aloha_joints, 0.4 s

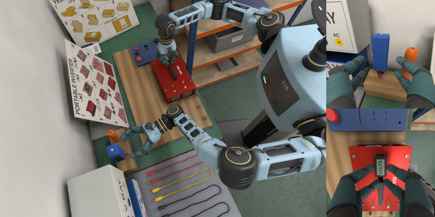R joints 63 61 -55 100 -101 103 19, 479 -318 116, -1 0 -100, -97 -26 1, 25, tips 19 -21 131, 19 21 131, -19 13 130, -19 -8 126. L joints 97 11 -123 83 -160 87 30, 676 125 165, 90 42 -16, 42 -91 0, 66, tips 18 41 131, 19 -41 131, -19 -41 131, -19 41 131. Torso joints 682. Base. Camera 519 333 896, 1 -44 -90, -99 10 -6
[1.689, 0.200, -2.140, 1.446, -2.789, 1.512, 0.519, 0.59, 0.018, 0.041, 0.131, 0.019, -0.041, 0.131, -0.019, -0.041, 0.131, -0.019, 0.041, 0.131, 1.107, 1.057, -0.966, 1.748, -1.758, 1.800, 0.339, 0.23, 0.019, -0.021, 0.131, 0.019, 0.021, 0.131, -0.019, 0.013, 0.130, -0.019, -0.008, 0.126, 0.682, 0.000, 0.000, 0.000]

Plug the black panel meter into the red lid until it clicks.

[1.689, 0.200, -2.140, 1.446, -2.789, 1.512, 0.519, 0.59, 0.018, 0.042, 0.131, 0.019, -0.041, 0.131, -0.019, -0.041, 0.131, -0.019, 0.041, 0.131, 1.112, 1.043, -0.975, 1.739, -1.772, 1.810, 0.347, 0.21, 0.019, -0.019, 0.131, 0.019, 0.021, 0.131, -0.019, 0.014, 0.130, -0.019, -0.011, 0.128, 0.682, 0.000, 0.000, 0.000]
